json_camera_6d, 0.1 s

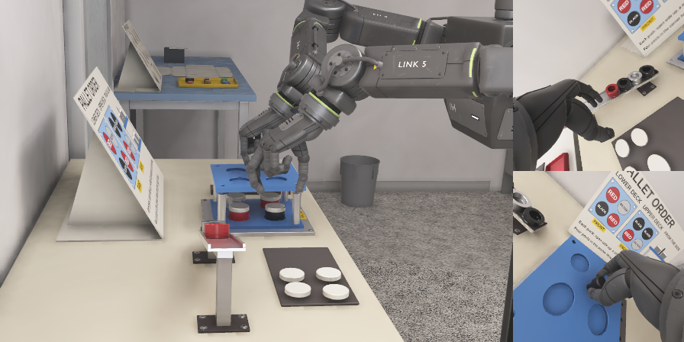R -2 -11 1430, -3 96 26, -100 -2 -4, 4, tips 14 26 103, 15 48 105, 6 38 53, -9 36 47, -18 35 43. L 36 21 1105, -3 96 27, 99 0 12, 49, tips 12 -8 105, 20 -70 105, 5 -70 105, -8 -34 55, -18 -33 50. Camera 476, 3 -96 -26
{"right": {"position": [-0.002, -0.011, 1.430], "rotation": [0.031, 0.263, -0.964, -0.999, -0.019, -0.038], "gripper": 0.004, "thumb": [0.014, 0.026, 0.103], "index": [0.015, 0.048, 0.105], "middle": [0.006, 0.038, 0.053], "ring": [-0.009, 0.036, 0.047], "little": [-0.018, 0.035, 0.043]}, "left": {"position": [0.036, 0.021, 1.105], "rotation": [-0.112, -0.269, 0.957, 0.993, -0.002, 0.115], "gripper": 0.049, "thumb": [0.012, -0.008, 0.105], "index": [0.020, -0.070, 0.105], "middle": [0.005, -0.070, 0.105], "ring": [-0.008, -0.034, 0.055], "little": [-0.018, -0.033, 0.050]}}

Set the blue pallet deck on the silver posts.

{"right": {"position": [-0.002, -0.011, 1.430], "rotation": [0.032, 0.264, -0.964, -0.999, -0.019, -0.038], "gripper": 0.000, "thumb": [0.015, 0.037, 0.100], "index": [0.015, 0.037, 0.101], "middle": [0.006, 0.038, 0.053], "ring": [-0.009, 0.036, 0.047], "little": [-0.018, 0.035, 0.043]}, "left": {"position": [0.036, 0.021, 1.104], "rotation": [-0.112, -0.269, 0.957, 0.993, -0.002, 0.115], "gripper": 0.049, "thumb": [0.012, -0.008, 0.105], "index": [0.020, -0.070, 0.105], "middle": [0.005, -0.069, 0.105], "ring": [-0.008, -0.034, 0.055], "little": [-0.017, -0.032, 0.049]}}
